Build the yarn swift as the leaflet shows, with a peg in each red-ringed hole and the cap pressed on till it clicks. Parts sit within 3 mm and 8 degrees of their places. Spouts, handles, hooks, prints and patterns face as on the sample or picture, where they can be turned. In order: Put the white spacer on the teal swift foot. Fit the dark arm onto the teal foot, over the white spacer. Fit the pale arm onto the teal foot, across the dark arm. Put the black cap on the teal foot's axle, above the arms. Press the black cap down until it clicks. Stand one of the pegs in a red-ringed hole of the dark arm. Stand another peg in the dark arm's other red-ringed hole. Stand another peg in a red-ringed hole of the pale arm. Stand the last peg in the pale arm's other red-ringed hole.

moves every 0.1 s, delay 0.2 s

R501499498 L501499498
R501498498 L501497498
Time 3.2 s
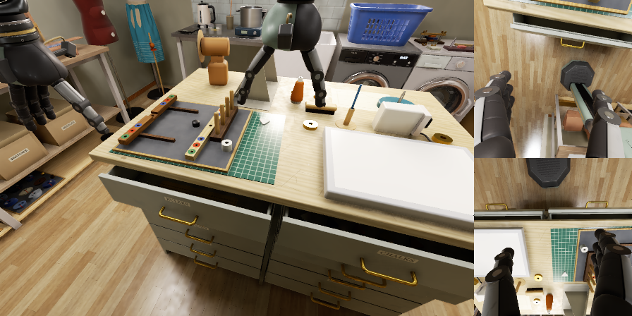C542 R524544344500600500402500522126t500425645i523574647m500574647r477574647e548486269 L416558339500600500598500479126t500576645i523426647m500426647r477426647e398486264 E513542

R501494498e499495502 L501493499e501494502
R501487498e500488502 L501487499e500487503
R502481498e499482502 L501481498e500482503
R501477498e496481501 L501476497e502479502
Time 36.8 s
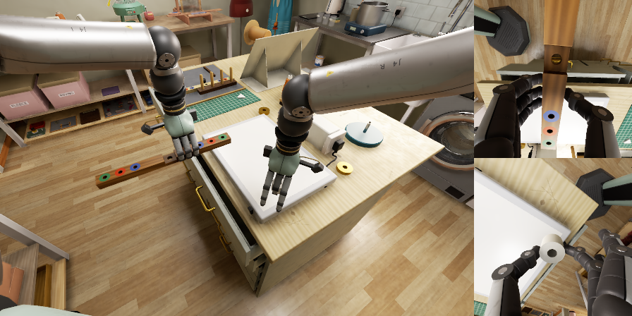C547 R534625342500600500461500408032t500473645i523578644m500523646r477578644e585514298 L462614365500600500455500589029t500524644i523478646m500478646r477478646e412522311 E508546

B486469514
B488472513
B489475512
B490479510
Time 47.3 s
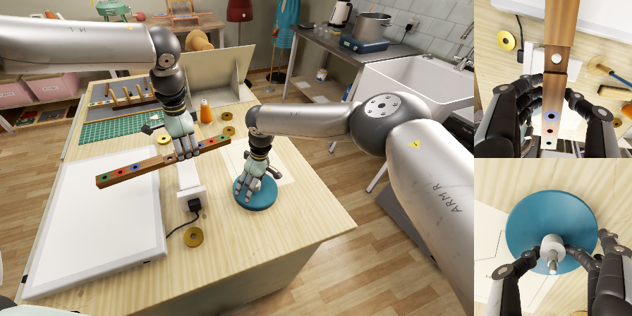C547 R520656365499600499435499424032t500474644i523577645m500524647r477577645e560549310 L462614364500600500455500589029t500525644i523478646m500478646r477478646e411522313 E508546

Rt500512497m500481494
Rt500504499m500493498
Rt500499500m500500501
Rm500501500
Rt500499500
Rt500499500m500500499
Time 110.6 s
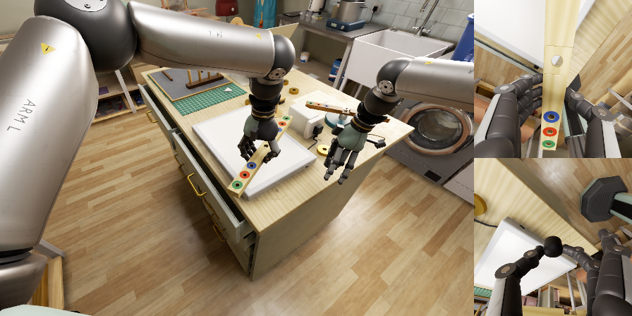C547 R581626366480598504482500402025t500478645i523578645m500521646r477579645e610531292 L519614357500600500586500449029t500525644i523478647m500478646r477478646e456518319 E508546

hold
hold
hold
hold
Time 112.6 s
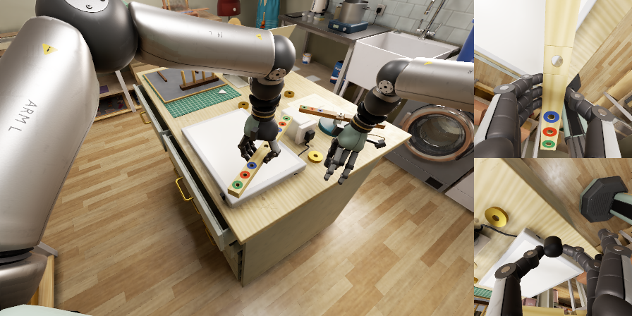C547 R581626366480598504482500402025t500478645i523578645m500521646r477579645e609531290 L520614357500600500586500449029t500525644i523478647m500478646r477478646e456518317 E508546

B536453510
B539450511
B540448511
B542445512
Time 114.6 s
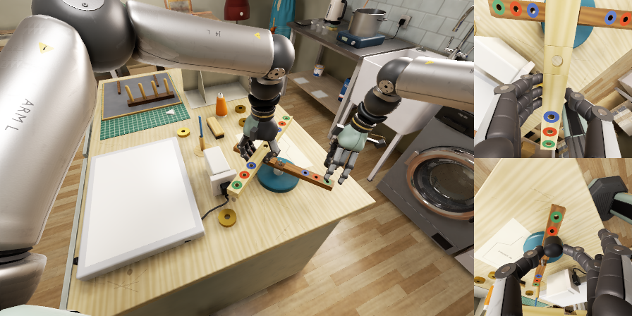C547 R581626365480598504482500402025t500478645i523578645m500521646r477579645e609531289 L519614357500600500586500449029t500525644i523478647m500478646r477478646e454518317 E508546

B516479505
B511484503
B508489502
B504494501
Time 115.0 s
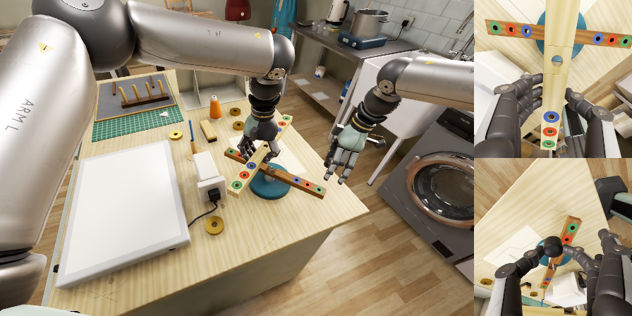C547 R581626365480598503482500402025t500478645i523578645m500521646r477579645e609531290 L519614357500600499586500449029t500525644i523478647m500478646r477478646e455518317 E508546

hold
hold
hold
hold
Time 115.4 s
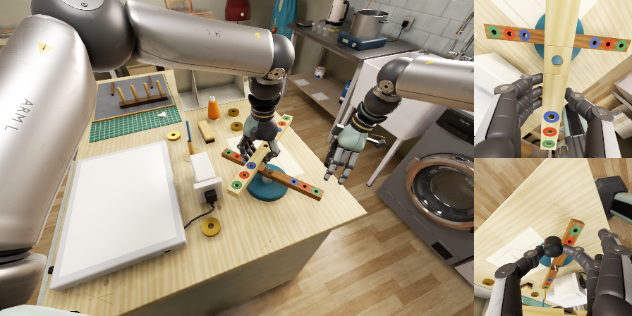C547 R581625365480598504482500402025t500478645i523578645m500521646r477579645e611531291 L519614357500600500586500449029t500525644i523478647m500478646r477478646e456518318 E508546

hold
L505508499
L510516498
L513522497
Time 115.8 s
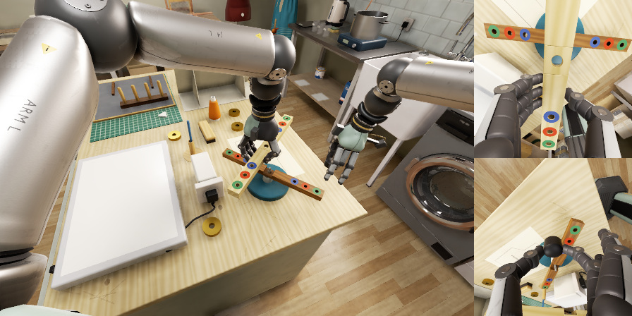C547 R581625365480598504482500402025t500478645i523578645m500521646r477579645e611531291 L520614357500600500586500449029t500525644i523478647m500478646r477478646e457518318 E508546

R498498498 L515525497
L517527497501501500500
L517528497
L516526497
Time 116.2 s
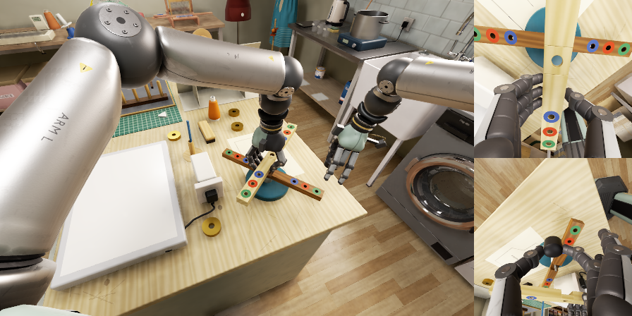C547 R581625365480598504482500402025t500478645i523578645m500521646r477579645e611531291 L527625356500600499586500449029t500525644i523478647m500478646r477478646e463525320 E508546

L513522498
L510517498
L507512498
L503507498
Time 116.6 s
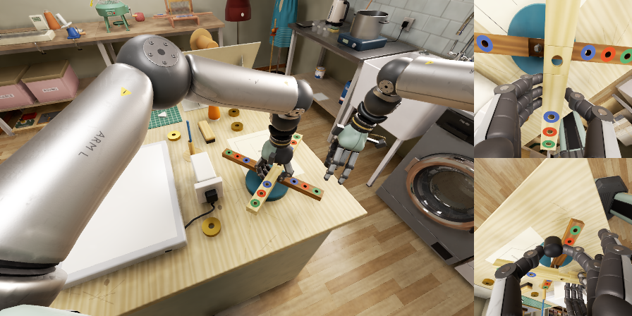C547 R581625365480598504482500402025t500478645i523578645m500521646r477579645e611531291 L534636356499600500586500449029t500525644i523478647m500478646r477478646e472533320 E508546

L500502499
hold
hold
hold
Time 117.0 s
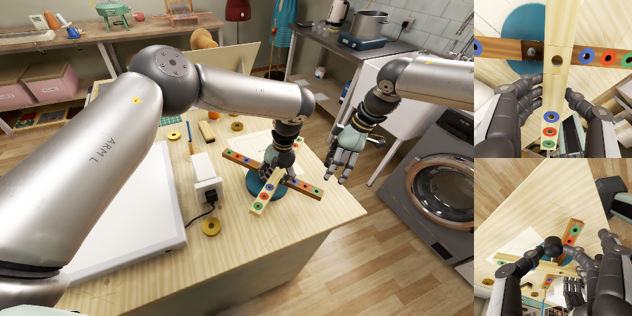C547 R581625365480598504482500402025t500478645i523578645m500521646r477579645e611531291 L536639356500600500586500449029t500525644i523478647m500478646r477478646e475536319 E508546

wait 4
L492499503501500499500
L485499508502500500500
L482499510503500500500
L484500509503500500500
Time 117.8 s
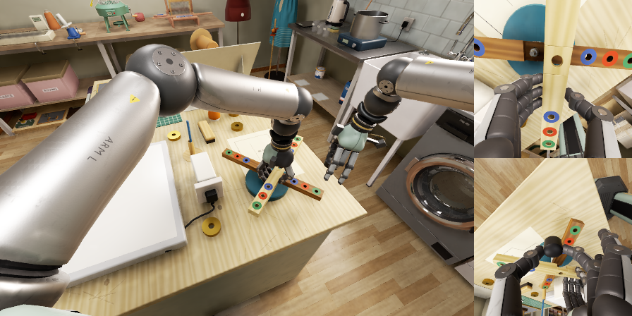C547 R581625365480598504482500402025t500478645i523578645m500521646r477579645e611531291 L534639357500600501586500449029t500525644i523478647m500478646r477478646e473536320 E508546

L486502507
L489505505501500500500
L493508502
L497509500501500500500
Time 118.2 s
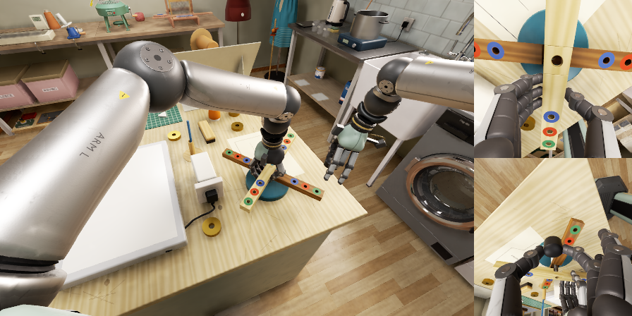C547 R581625365480598504482500402025t500478645i523578645m500521646r477579645e611531291 L528640361499600503586502449029t500525644i523478647m500478646r477478646e469535321 E508546

L499509499
L499508499
L498506499
L498504499
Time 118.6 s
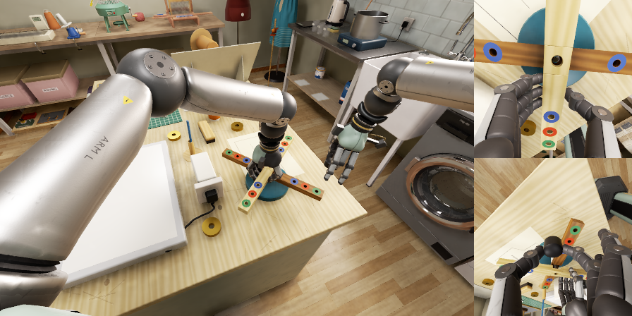C547 R581625365480598504482500402025t500478645i523578645m500521646r477579645e611531291 L527645362499600504586503449029t500525644i523478647m500478646r477478646e469538322 E508546

L498502498
L499500498
hold
hold
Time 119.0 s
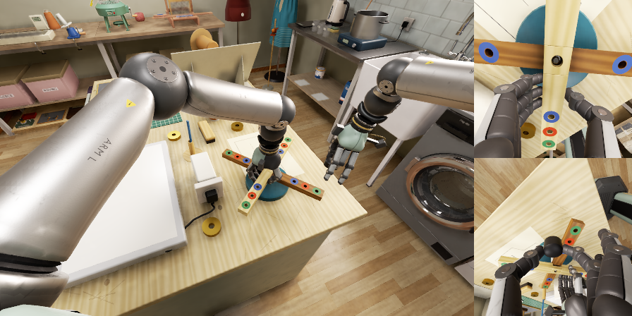C547 R581625365480598504482500402025t500478645i523578645m500521646r477579645e611531291 L527647362499600504586503449029t500525644i523478647m500478646r477478646e469540322 E508546

hold
L498500499
L497501500
L498501500
L499500499
hold
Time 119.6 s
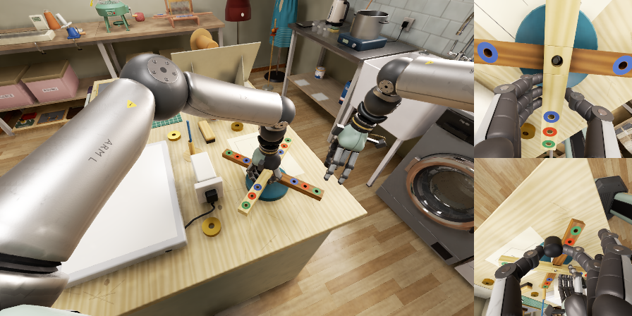C547 R581625365480598504482500402025t500478645i523578645m500521646r477579645e611531291 L527647362499600504586503449029t500525644i523478647m500478646r477478646e469540322 E508546

L498499498
hold
L498500498
L498501499
L498502499
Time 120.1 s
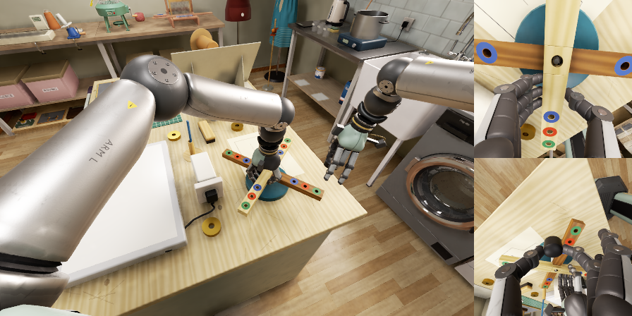C547 R581625365480598504482500402025t500478645i523578645m500521646r477579645e611531291 L527648362499600504586503449029t500525644i523478647m500478646r477478646e469540322 E508546

hold
hold
hold
L499501498
